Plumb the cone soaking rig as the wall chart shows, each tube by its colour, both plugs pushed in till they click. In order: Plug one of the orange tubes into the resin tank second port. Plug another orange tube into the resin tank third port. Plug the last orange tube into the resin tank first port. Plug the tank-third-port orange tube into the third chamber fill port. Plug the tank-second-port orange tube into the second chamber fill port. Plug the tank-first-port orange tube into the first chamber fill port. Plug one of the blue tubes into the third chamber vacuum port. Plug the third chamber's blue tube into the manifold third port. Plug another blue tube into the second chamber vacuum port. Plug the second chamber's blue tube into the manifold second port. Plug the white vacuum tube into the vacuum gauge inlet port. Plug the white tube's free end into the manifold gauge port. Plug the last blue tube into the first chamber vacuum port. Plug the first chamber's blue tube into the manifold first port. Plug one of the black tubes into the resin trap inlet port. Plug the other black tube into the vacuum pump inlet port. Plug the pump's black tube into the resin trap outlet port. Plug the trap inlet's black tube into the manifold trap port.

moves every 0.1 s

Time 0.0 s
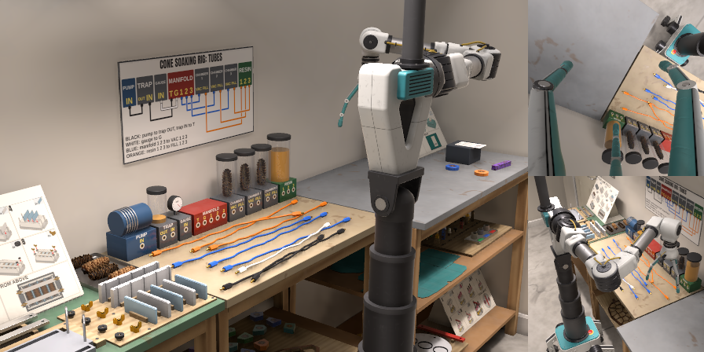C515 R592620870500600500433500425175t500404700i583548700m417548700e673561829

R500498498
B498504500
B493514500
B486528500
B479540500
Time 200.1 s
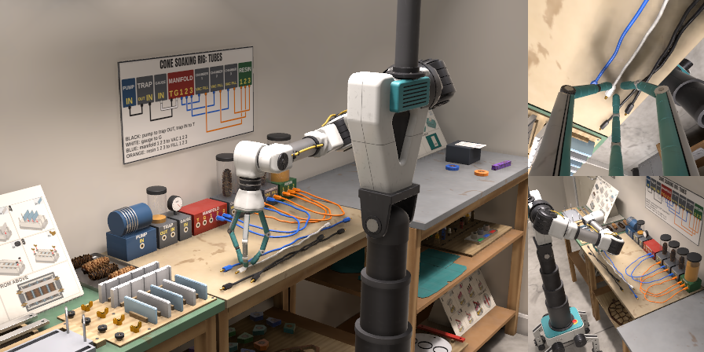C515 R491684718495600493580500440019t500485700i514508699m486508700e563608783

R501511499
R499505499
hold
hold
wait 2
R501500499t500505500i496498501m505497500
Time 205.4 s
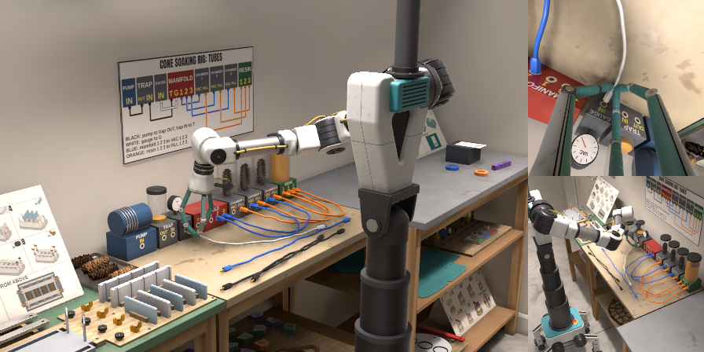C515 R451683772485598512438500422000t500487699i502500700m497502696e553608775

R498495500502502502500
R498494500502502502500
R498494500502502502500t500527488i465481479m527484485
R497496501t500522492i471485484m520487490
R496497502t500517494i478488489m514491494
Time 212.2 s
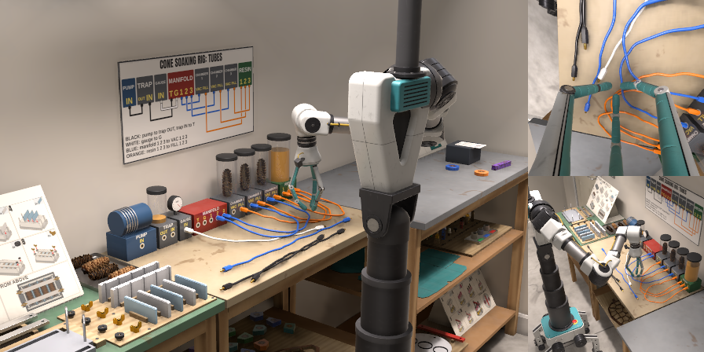C515 R539674807506600505441500581019t500484699i513508699m486508699e625607794

R508530470
R506530476
R504525486
R502517494
R501511498
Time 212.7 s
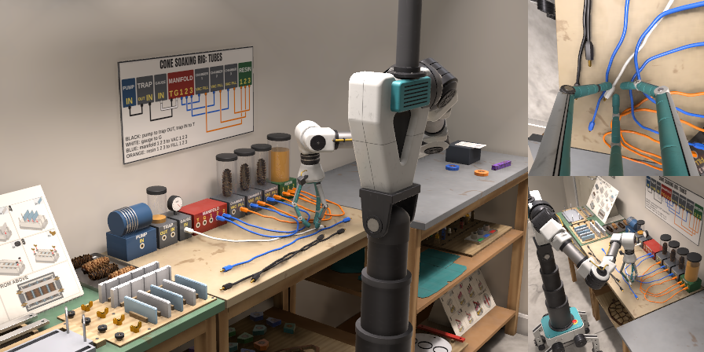C515 R542685800506600505442500581019t500484699i513508699m486508699e628611790

R499506500
R498504502
R497502503
R497501503
R499500500
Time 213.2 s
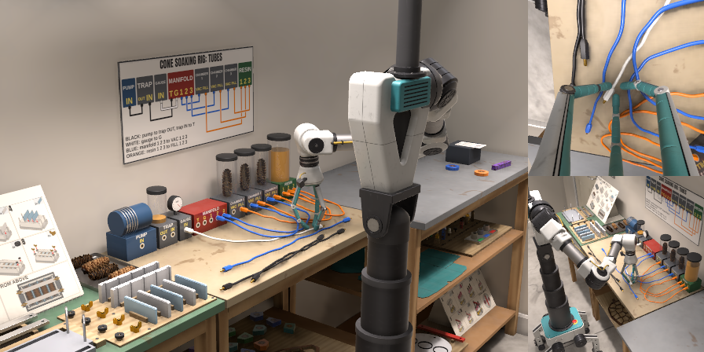C515 R541687801506600504442500581019t500484699i513508699m486508699e627612790

hold
R501499497
hold
hold
hold
R499500498t500502500i498499500m502499500
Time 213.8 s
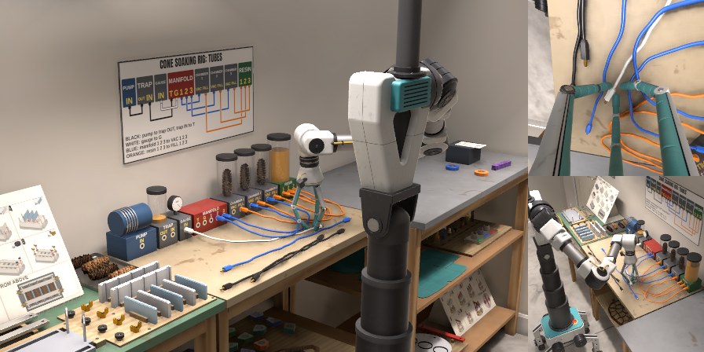C515 R541687801506600505442500581019t500484699i513508699m486508699e627612790

R498501497t500505500i497497500m504498500
Ri497497500
Rt500499500i496498500m504497500
R500501498i496498501m504496500
Rm505496500
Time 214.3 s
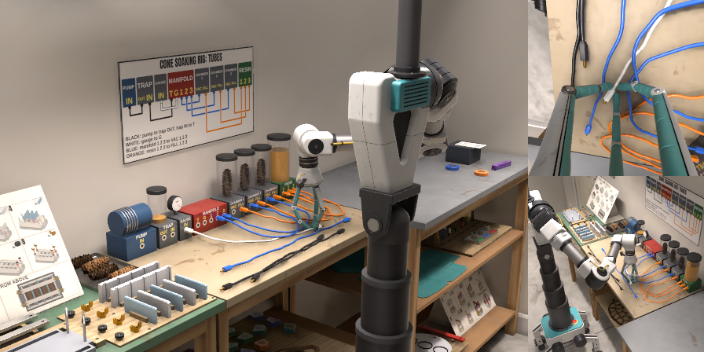C515 R540688800506600505442500581012t500485700i508505699m489507700e627613790

Ri496498500m505496499
Ri495497500m506496499
Rm506496499
R501499499i496497500
R501496499i495497500m506495499
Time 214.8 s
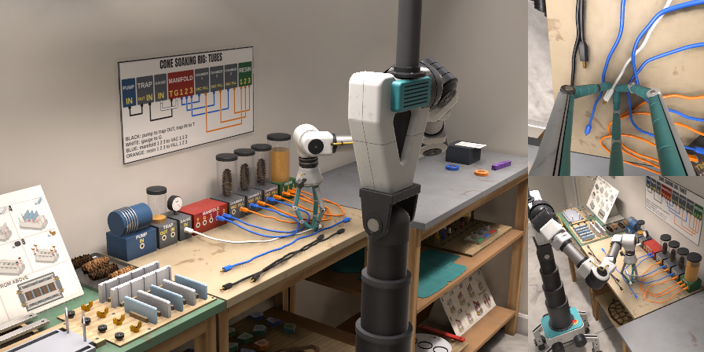C515 R540688800506600505442500581007t500484700i503502700m493506701e627613790

R501492497500501500500m506495499
R502486489501504499500m507495498
R502481478501507499500m508495498
R500480460502509498500t500509497i487494494m513492494
R496481447502508497500e488508497
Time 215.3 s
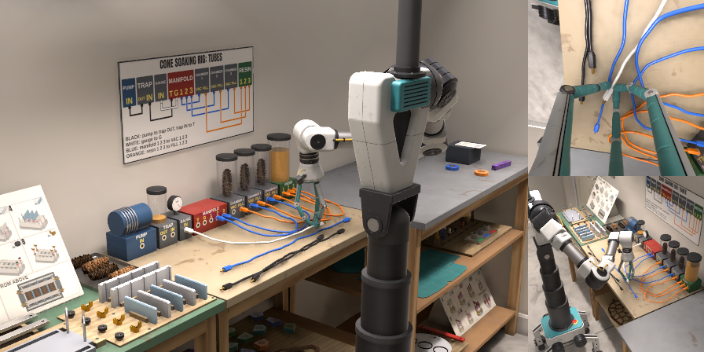C515 R541682794508600505447500585004t500484700i503500701m495504701e627613790

R483483449502496497500e474503503
R470484462501482497500e462491512
R461486477501471498500e458484516
R458487485501466498500e458487512
R459488489501464499500e461491507
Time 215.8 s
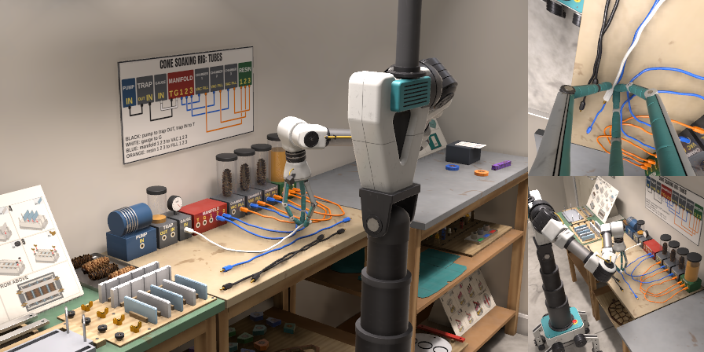C515 R531677780509599509432500573004t500484700i503500701m495503701e611611793

R459488490500464499500
R459490492500464500500
R459492494501464500500
R460494495501464500500
R460496497502464500500
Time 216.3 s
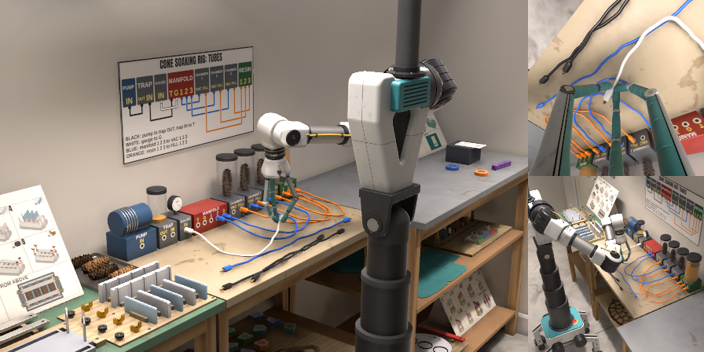C515 R511673777504599515402500522004t500484700i503500701m495503701e595609794

R460498499502464501500
R460500501502464501500
R461502502501464501500
R460503504501463501500
R461504505501463501500
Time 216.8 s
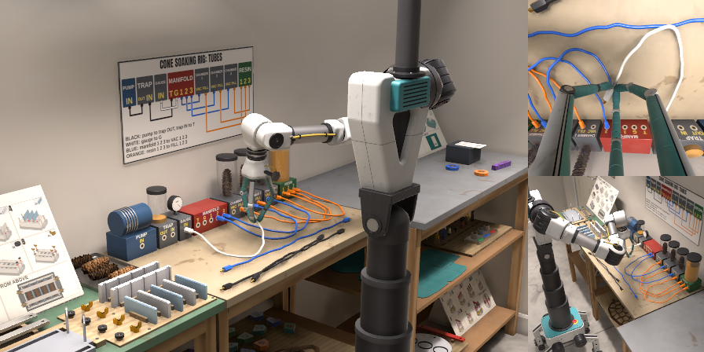C515 R493673778495599516405500468004t500484700i503500700m495503701e584605793

R461505506502463501500
R460507507502464501500
R459510509501467501500
R462513513501475501500
R468516515500485501500
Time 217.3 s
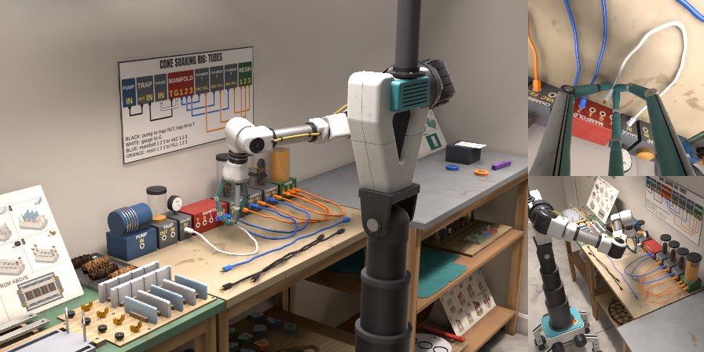C515 R475678782487598513433500426004t500484700i502500700m495503701e574602792

R477514513501493501500
R486510509
R492506504
R496502502500500501500
hold
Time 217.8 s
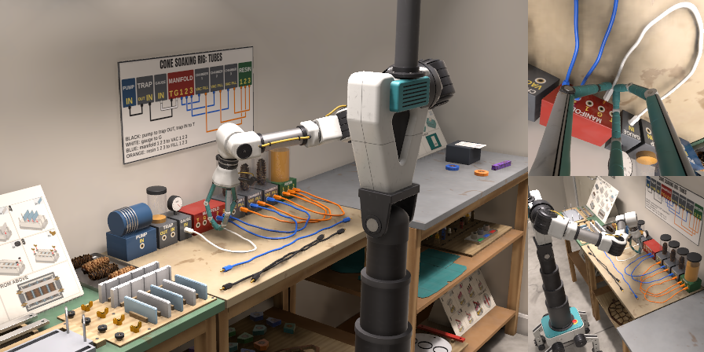C515 R468682786485598512437500422004t500484700i502500700m495503701e569603789

R500499499
hold
hold
R495499502
R490498504
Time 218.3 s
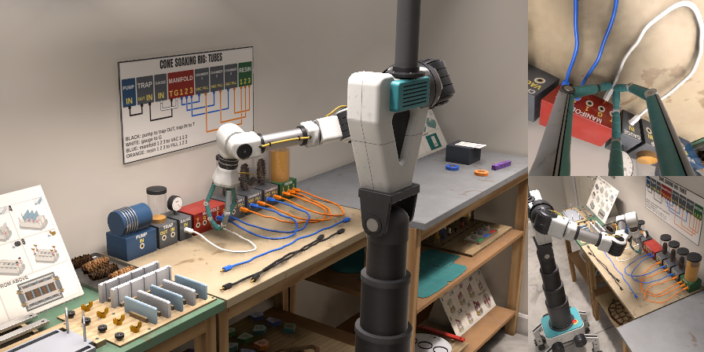C515 R468682786485598512437500422004t500484700i502500700m495503701e569603789

R488498505
R491498504
R494499503
R496499502
R496499501
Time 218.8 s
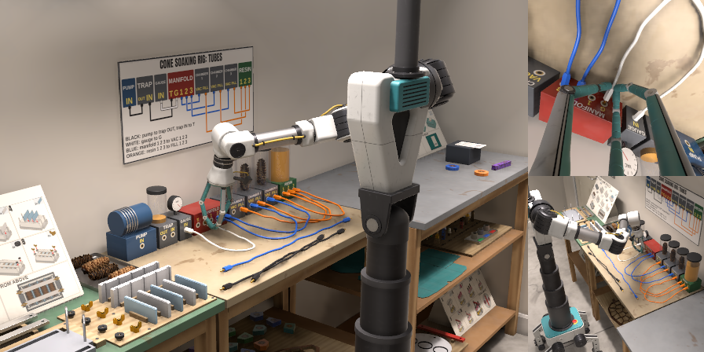C515 R464682789485598512437500422004t500484700i503500700m495503701e566602788

R497498501
R497497500501502501500
R498495499502503502500
R497495498503504503500
R497494499503504503500
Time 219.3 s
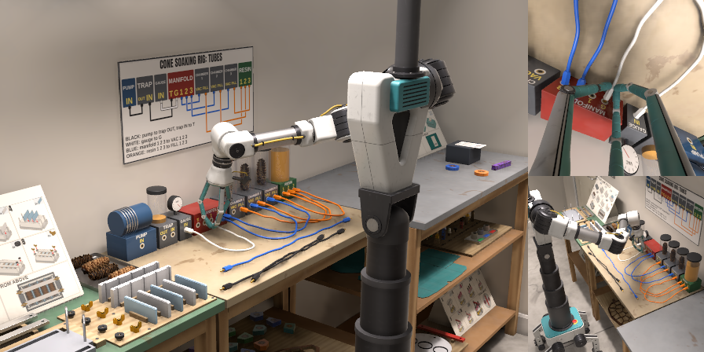C515 R463682789484598513436500423004t500484700i503500700m496503701e566602788

R496495500
R496496502
R496498502
hold
hold
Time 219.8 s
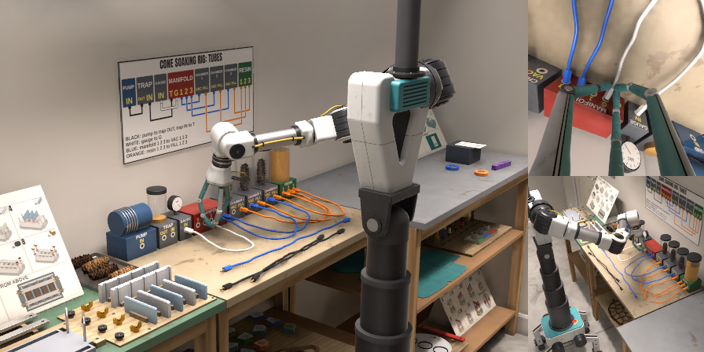C515 R462681789483597515433500425004t500484700i503499700m496503700e565602787

hold
Ri489496496m509494496
Rt500505498i498501497m502498497
Rt500501500i507507499m493503499
Rt500499500i510508499m491504499
Ri510507500
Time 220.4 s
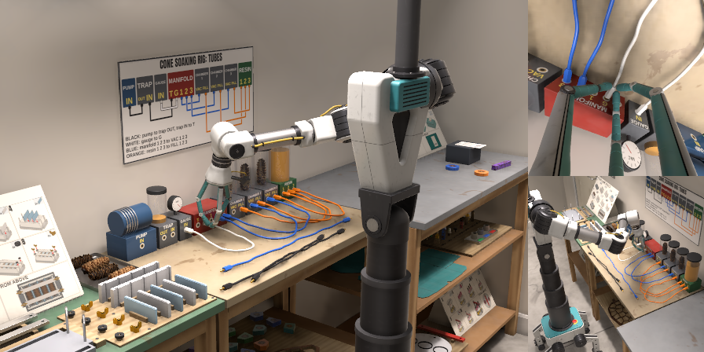C515 R462681790483597516433500425012t500484699i509505699m490506699e565602787

R500498499i505503500
R501499499500499500500t500501500m496502501
R502500499500497499500m495502501
R503502499499494498500
R505503499498492497500m495502501
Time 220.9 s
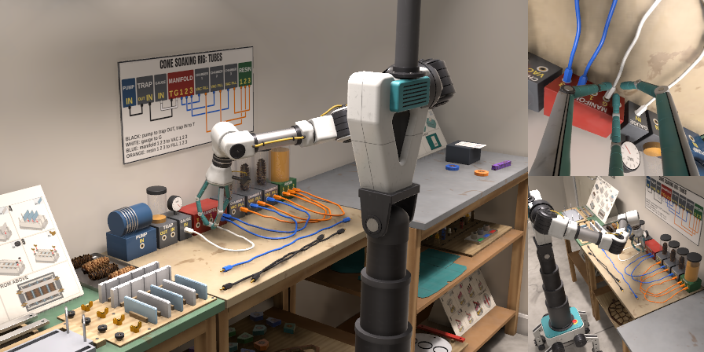C515 R462681790483597515436500423019t500484699i514508699m487508699e566602788

R505504499498492497500
R504503498499494498500
R503501498499496499500m501499500
Rm502499500
hold
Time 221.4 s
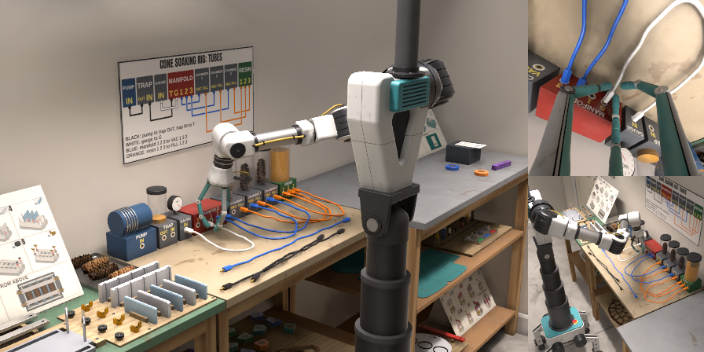C515 R464683789484598511443500418020t500484699i514508699m485508700e566602788

hold
R501498499t500503500i498499500m503498500
R501497499t500505500i496498500m505497500
Rt500505500
Rt500505500i496498500m501499499
Rt500506500i496498501
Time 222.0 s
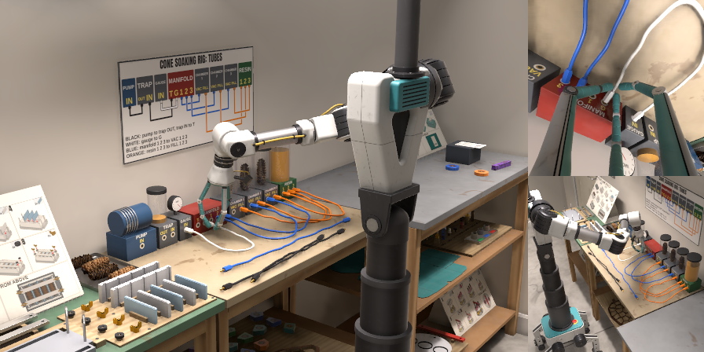C515 R464682789484598511443500418014t500488700i510506699m488508701e567602788

Rt500506499i496498500m500499499
Rt500507499i495497500
Rt500503499i494496499
R500498499
Ri493495499
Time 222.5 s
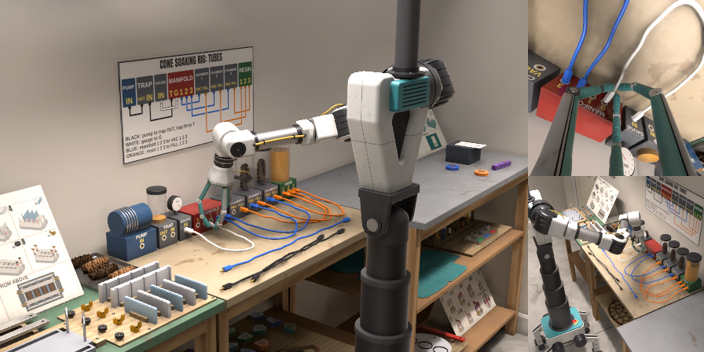C515 R464682789484598511443500418011t500489701i507505701m487509700e567602788

Ri493495499
hold
Rt500508497i491494496m506495498
Rt500520492i478486488m521487491
Rt500530487i465479479m533480483
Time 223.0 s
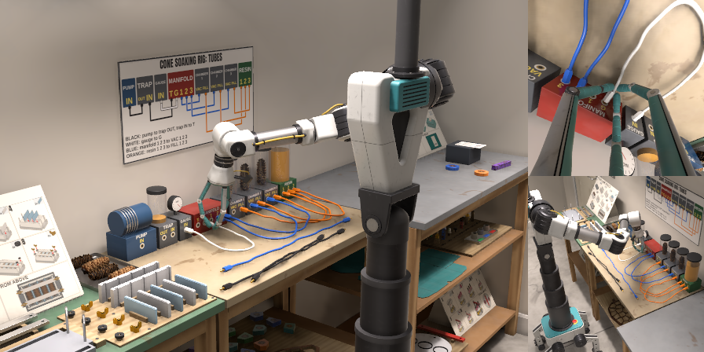C515 R464682789484598511443500418004t500490700i504504701m493506698e567601788

Rt500533484i461476475m531479482
Rm526482484
R500498498t500526489i470481482m517487490
R500497497501501500500t500517494i479486490m507493497
R499496498501502500500i480487490m506493497
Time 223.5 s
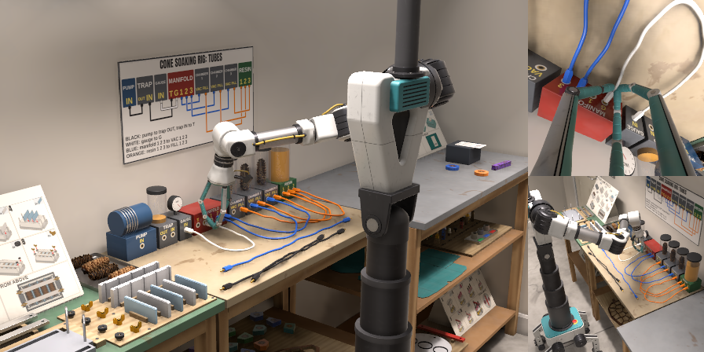C515 R464682789484598512442500418001t500491700i505504701m498504696e567601789

R498496498t500517494
R497497500
R495497502
R493497504t500520492i476485487m510491494
R491497506t500523490i473483485m514489492
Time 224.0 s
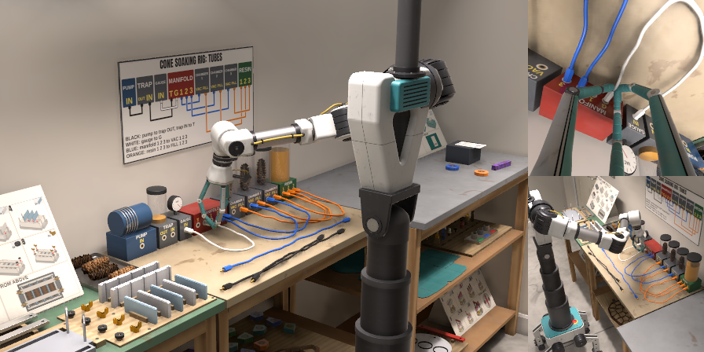C515 R463681790485598512441501419001t500491700i505504700m499504696e565601788

R489497507t500526489i469481483m517487491
R489497507t500529488i466479480m520485489
R490496507t500531486i463477477m523483487
R494496503t500533484i461476475m524482485
R499497500
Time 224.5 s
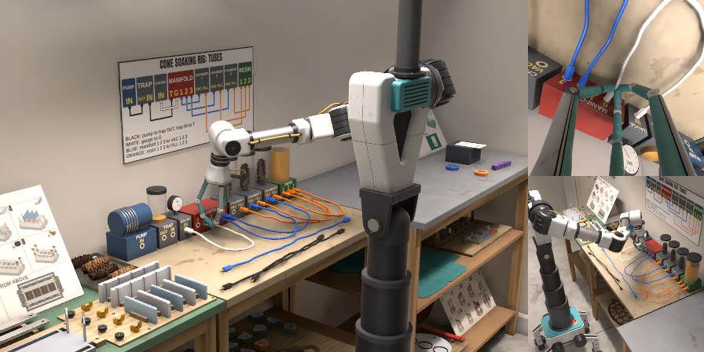C515 R462682791486598511441501419000t500491700i504504700m500504695e563601787

R501497498t500532485
R501498497
R501498497
hold
hold
Ri462476476m524483486
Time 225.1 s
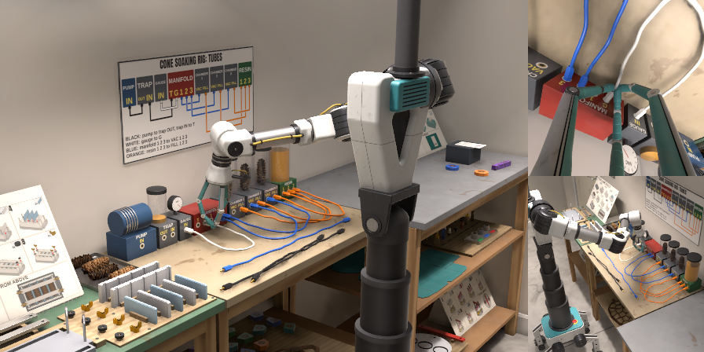C515 R463682790485598512441501419000t500491700i504504700m500504695e565601788

Rt500523490i472482484m516488492
Rt500507496i493494494m500497500
Rt500495500i507503499m488503504
Rt500494500i510504499m486505505
Rt500494500i510505500m484505506
Ri505503500m491503502
Rt500499500i500501500m497501500
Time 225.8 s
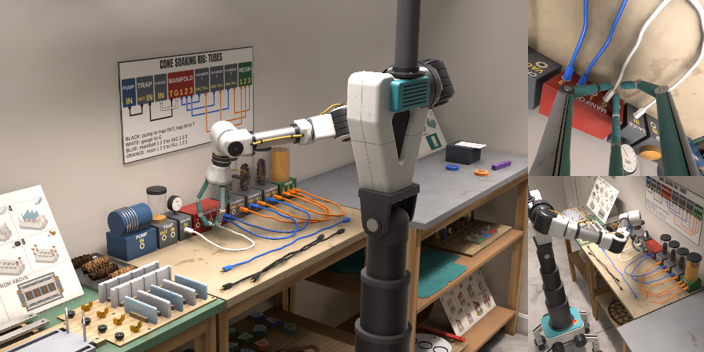C515 R463681790484598512441501419021t500483699i515509699m486508700e565601788

Rt500501500i499499500m498500500
R500498499i499499500
R500497499t500501500
R501493498
R504488498500501500500
R510479497500503500500
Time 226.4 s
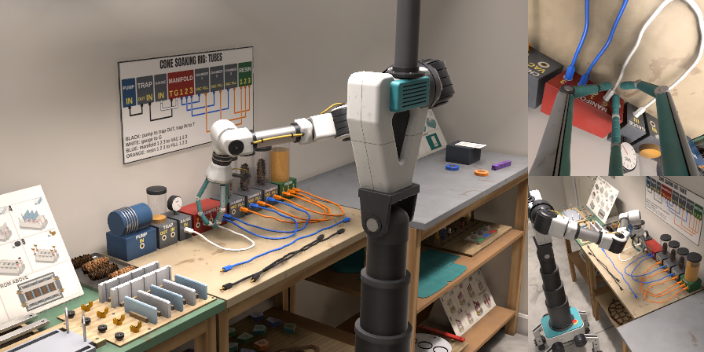C515 R463680790484598512441501419020t500484699i514508699m485508700e566601788

R519472499500507500500m501500500
R533471505499514499500
R545476513499522499500
R553484519498527498500e540496517
R556490521498529498500e543497515
